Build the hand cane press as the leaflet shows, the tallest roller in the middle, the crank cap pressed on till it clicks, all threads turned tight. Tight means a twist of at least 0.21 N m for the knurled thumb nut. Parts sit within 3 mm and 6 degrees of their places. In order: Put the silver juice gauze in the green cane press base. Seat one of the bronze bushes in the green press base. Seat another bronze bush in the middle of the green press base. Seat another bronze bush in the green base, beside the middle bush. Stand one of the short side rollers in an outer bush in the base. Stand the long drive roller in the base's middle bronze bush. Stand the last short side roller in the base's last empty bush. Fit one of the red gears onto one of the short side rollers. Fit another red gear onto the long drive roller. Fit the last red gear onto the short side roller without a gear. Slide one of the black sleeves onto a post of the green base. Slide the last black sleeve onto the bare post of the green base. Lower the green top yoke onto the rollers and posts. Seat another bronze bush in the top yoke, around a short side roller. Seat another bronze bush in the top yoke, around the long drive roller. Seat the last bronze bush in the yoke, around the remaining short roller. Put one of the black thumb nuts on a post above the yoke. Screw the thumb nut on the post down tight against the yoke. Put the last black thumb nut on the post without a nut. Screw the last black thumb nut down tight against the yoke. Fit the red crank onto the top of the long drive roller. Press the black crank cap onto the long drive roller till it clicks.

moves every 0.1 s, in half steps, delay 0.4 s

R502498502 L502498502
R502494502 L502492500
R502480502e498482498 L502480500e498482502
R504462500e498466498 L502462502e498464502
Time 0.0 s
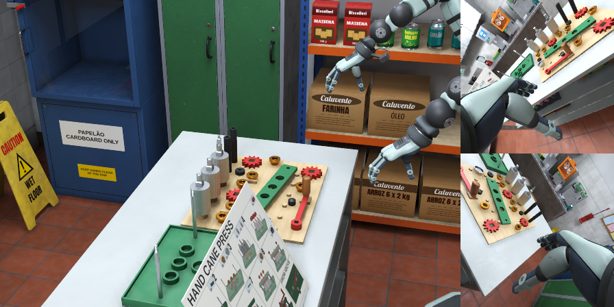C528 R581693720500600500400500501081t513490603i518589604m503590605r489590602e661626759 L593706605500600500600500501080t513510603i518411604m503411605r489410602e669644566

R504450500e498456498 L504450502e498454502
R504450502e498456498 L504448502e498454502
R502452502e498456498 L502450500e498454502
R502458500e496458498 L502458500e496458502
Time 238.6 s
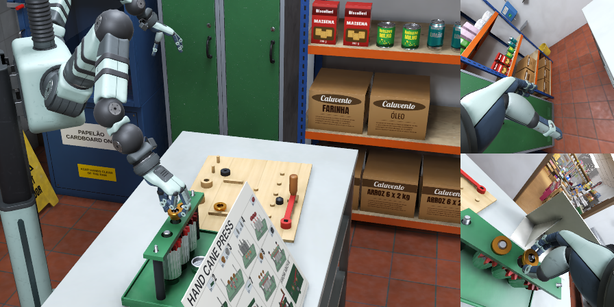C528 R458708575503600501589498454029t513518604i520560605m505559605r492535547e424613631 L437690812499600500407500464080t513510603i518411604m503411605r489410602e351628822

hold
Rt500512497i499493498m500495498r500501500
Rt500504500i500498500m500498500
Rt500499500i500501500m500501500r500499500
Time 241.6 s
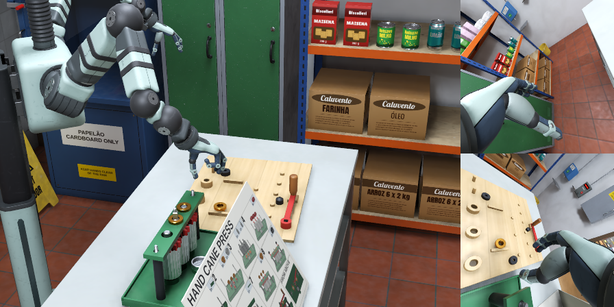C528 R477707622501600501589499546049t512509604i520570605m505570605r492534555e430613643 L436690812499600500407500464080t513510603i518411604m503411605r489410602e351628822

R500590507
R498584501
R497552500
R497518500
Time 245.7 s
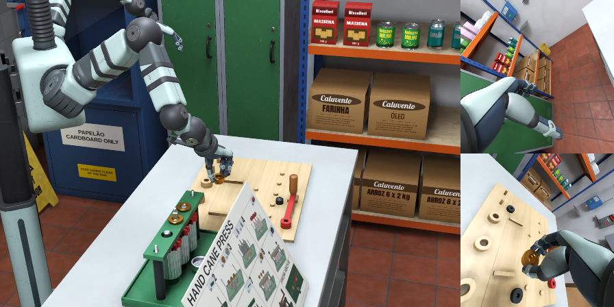C528 R483717638500600500570500572029t512518605i521559605m506559605r492535547e438621646 L436690812499600500407500464080t513510603i518411604m503411605r489410602e350628822

R433444426500536500500
R441448417500538500500e464480495
R450448409500538500500e477488493
R456448407500538500500e475490484
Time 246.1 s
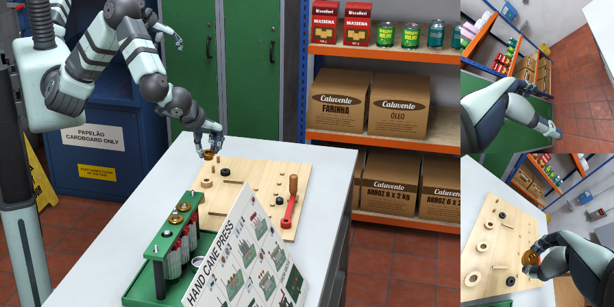C528 R475697631500600499578500563029t512518605i521559605m506559605r492536547e424608649 L437690812499600500407499464080t513510603i518411604m503411605r489410602e351628822

R461448407500538500500
R461448407500538500500e476494476
R464446404500538500500e488500474
R470446402500538500500e485502471
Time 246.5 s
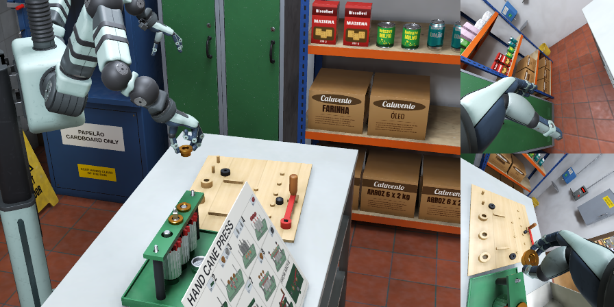C528 R462685614501600500592500539029t512518605i521559605m506559605r492536547e416603648 L436690812499600500407500464080t513510603i518411604m503411605r489410602e351628822

R479448400499538498500e480502465
R486452400497538500500e492510460
R497466398498538501500e506520455
R508488405500536500500e523530452
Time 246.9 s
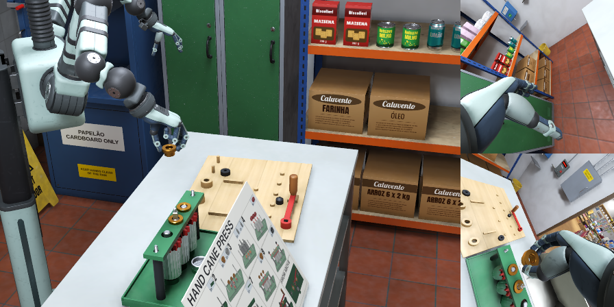C528 R455674594501600500599499512029t512518605i521559605m506559605r492536547e410601643 L436690812499600500407500464080t513510603i518411604m503411605r489410602e351628822

R509532430499526498500e534532462
R507572457499516498500e538532474
R503590480
R498590494
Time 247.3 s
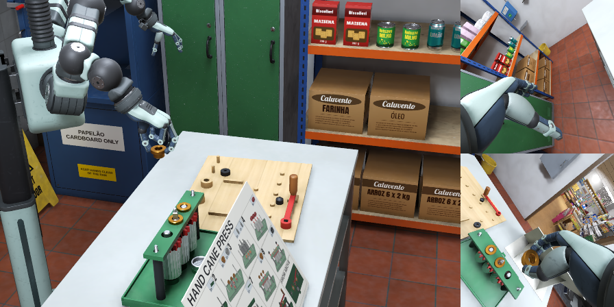C528 R452665573500600499599500484029t512518605i521559605m506559605r492536546e408603634 L436690812499600500407500464080t513510603i518411604m503411605r489410602e351628822

R496590501
R497590502
R498592501498502501500
R498586501
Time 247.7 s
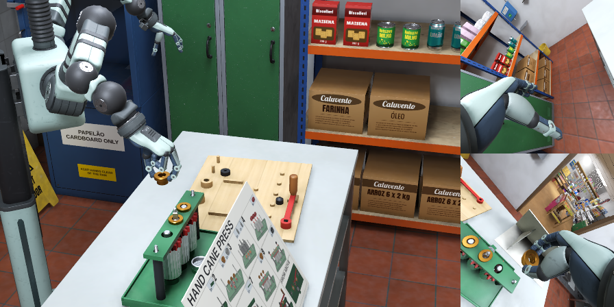C528 R454677562501600499595499470029t512518605i521559605m506559605r492536546e415610626 L437690812499600500407499464080t513510603i518411604m503411605r489410602e351628822

R496552501500500500500
R496516501
hold
hold
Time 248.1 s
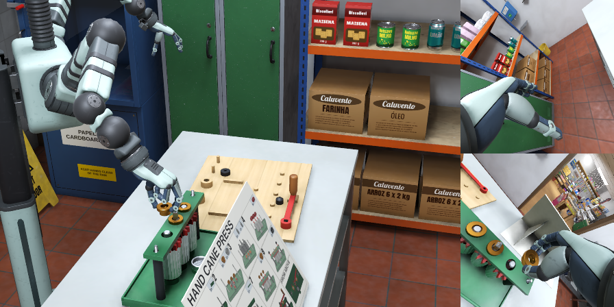C528 R454697562501600498595499470029t512518605i521559605m506559605r492536546e421617622 L436690812499600500407500464080t513510603i518411604m503411605r489410602e351628822

Rt502518495i498491498m500492498
hold
R498498501
R498498501
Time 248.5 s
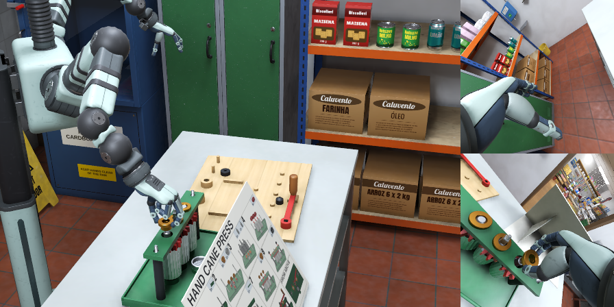C528 R454704561500600499595499470029t512518605i521559605m506559605r492536546e422620620 L437690812499600500407500464080t513510603i518411604m503411605r489410602e351628822

hold
hold
R497506502499500498500
R496514505
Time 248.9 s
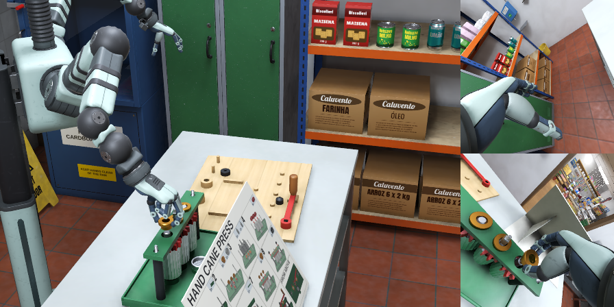C528 R454704562500600498595499470029t513518604i520559605m506559606r492536546e422620620 L437690812499600500407499464080t513510603i518411604m503411605r489410602e351628822

R495516504499500498500
R498514501
R498516501
R497516500
R496516501
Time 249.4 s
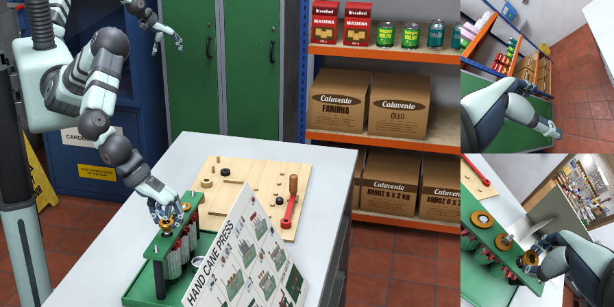C528 R454706562501600498595499470029t513518604i520559605m506559606r492536546e423620619 L437690812499600500407500464080t513510603i518411604m503411605r489410602e351628822

R497514502
R498508501
hold
hold
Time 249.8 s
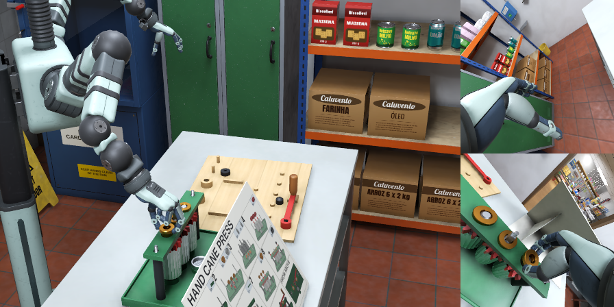C528 R454709562501600498595498470029t513518604i520559605m506559606r492536546e423622618 L437690812499600500407500464080t513510603i518411604m503411605r489410602e351628822

hold
Rt501513497i499493498m500493498
Rt500504499i500497499m500498499
Rt500499500i500501500m500501500
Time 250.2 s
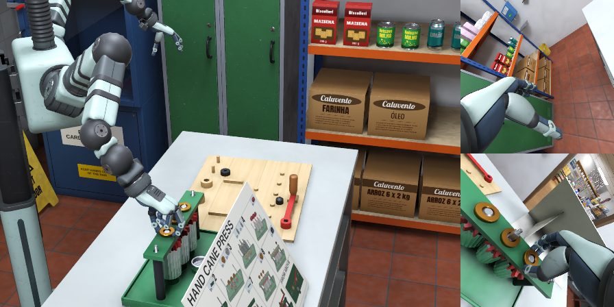C528 R454711562501600498595498470029t513518604i520559605m506559606r492536546e424623617 L436690812499600500407500464080t513510603i518411604m503411605r489410602e351628822

hold
R496500501i500501500m500501500
R496500501t501500500i500501500m500502500
Rt500498500i500503500m500504500
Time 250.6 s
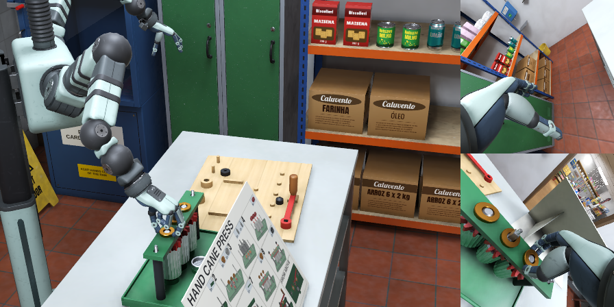C528 R454711562501600498595498470030t513517604i521559605m506560606r492536546e424623617 L437690812499600500407500464080t513510603i518411604m503411605r489410602e351628822

Rt500494500i499508500m500508500r500499503
Rt500492500i499510500m500510500r500498505
Rt500495500i499507500m500509500r500498507
Rt500499500i500501500m500503500
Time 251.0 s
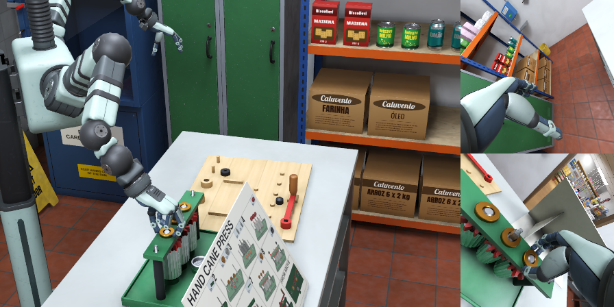C528 R454712562501600498595498470033t513516604i521561605m506561605r492536546e424623617 L436690812499600500407499464080t513510603i518411604m503411605r489410602e351628822

Rm500498500r500500504
R498490501
R501454504
R505420514t500501500i500498500r500500501
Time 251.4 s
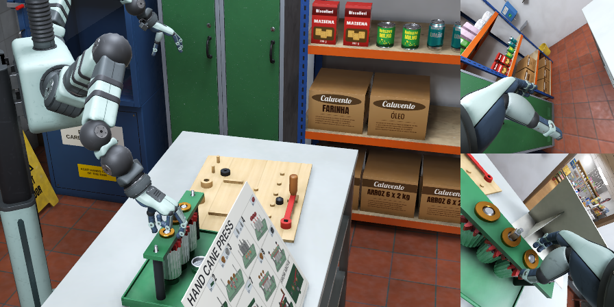C528 R454712562501600498595498470049t513509604i520570605m506571605r492534552e424623617 L437690812499600500407499464080t513510603i518411604m503411605r489410602e351628822

R523432546500502500500t500504500m500498500
R543468578500506500500t500509499i500496499m500496499r500500499
R555500594501506502500t500501500i500499500m500499500r499500500
R557516597503504500500t500498500i500501500e544498587
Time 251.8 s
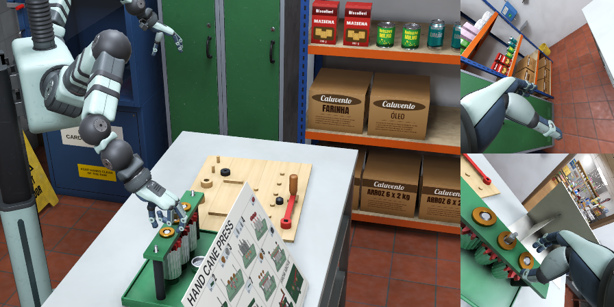C528 R455706562501600498595498470046t513510604i520569605m506569605r492534555e423621619 L437690812499600500407500464080t513510603i518411604m503411605r489410602e351628822

R558520594503504500500r500500501
R556522593501506502500i500501500
R554522593501506502500
R552522594502506499500
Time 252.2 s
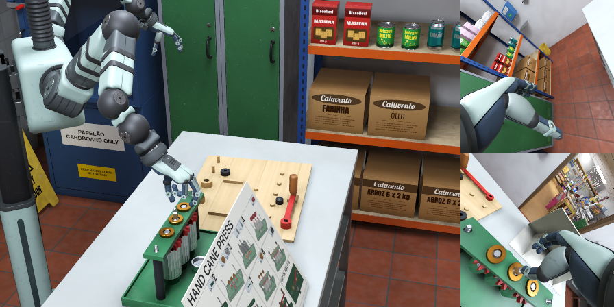C528 R464701579501600498594498467038t513515604i520566605m506566605r491534555e428615634 L437690812499600500407499464080t513510603i518411604m503411605r489410602e351628822

R551528589502504499500
R549538583501504502500
R543552573501504502500
R536564560500504500500
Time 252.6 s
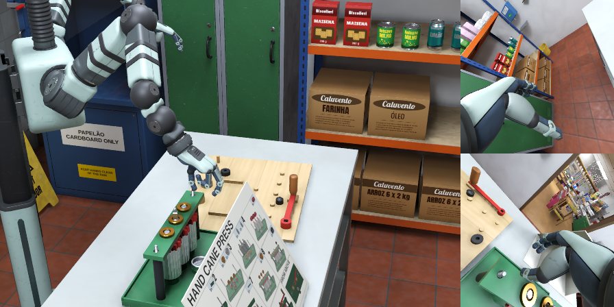C528 R477706599500600499593499463043t513512604i520567605m506567605r492534556e435616653 L437690812499600500407500464080t513510603i518411604m503411605r489410602e351628822

R522578539e534558532
R511586517e539564511
R504590505502500499500e538566496
R500586500
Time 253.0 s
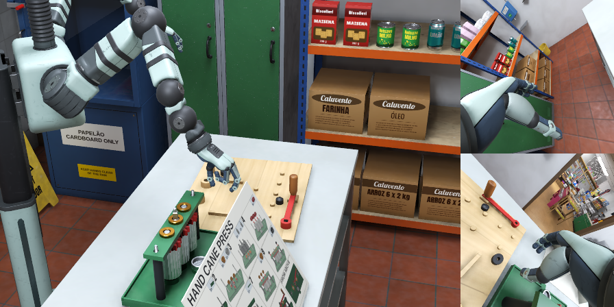C528 R487715616500600500592500460043t513512604i520567605m506567605r492534556e440622668 L437690813499600500407499464080t513510603i518411604m503411605r489410602e351628822

R496554498
hold
hold
R497498500
